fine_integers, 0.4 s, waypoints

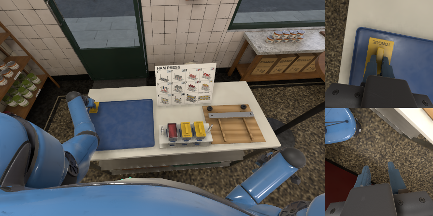R 316 -443 982, 0 0 -100, 87 -49 0, 40. L 536 597 935, 36 10 -93, 26 -97 0, 13. Base. Camera 99 15 1744, 54 10 -84, 19 -98 0
31639,-44292,98193,27081,15868,-17,3968,53608,59710,93482,-30054,-3983,-5865,1300,0,0,0

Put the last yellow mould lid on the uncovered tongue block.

31617,-44373,98160,27088,15873,0,3968,54304,46515,100333,-30075,-3983,-5870,600,-1,-5,0
